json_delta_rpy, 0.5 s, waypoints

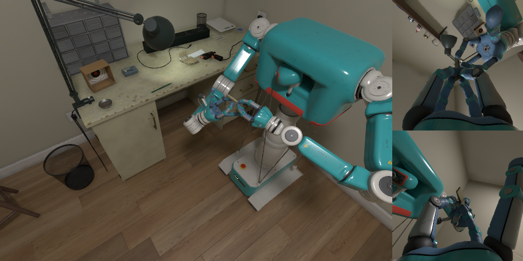R 415 -54 979, -56 45 70, 60 80 -3, 12, tips 0 -13 123, 96 0 108, 0 12 123, -92 0 112. L 407 -12 993, 25 -96 9, -5 -10 -99, 4, tips 0 8 122, 5 0 122, 0 -9 123, -5 0 123. Camera 881 372 1540, -37 -52 -77, -82 57 1

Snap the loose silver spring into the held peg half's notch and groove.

{"right": {"position": {"x": 0.3, "y": -0.4, "z": 0.0}, "rotation": {"roll": 0.0, "pitch": 0.1, "yaw": -0.7}, "grip": 0.07, "thumb": {"thumb_x": 0.0, "thumb_y": 2.5, "thumb_z": 0.0}, "index": {"index_x": -0.4, "index_y": 0.0, "index_z": 0.8}, "middle": {"middle_x": 0.0, "middle_y": -2.5, "middle_z": 0.0}, "ring": {"ring_x": -3.9, "ring_y": 0.0, "ring_z": -3.9}}, "left": {"position": {"x": 1.5, "y": 0.5, "z": 0.5}, "rotation": {"roll": 0.2, "pitch": 0.1, "yaw": -1.5}, "grip": 0.00, "thumb": {"thumb_x": 2.0, "thumb_y": -24.0, "thumb_z": -18.0}, "index": {"index_x": -28.0, "index_y": 0.0, "index_z": -23.0}, "middle": {"middle_x": 3.0, "middle_y": 37.0, "middle_z": -37.0}, "ring": {"ring_x": 34.0, "ring_y": 0.0, "ring_z": -33.0}}}
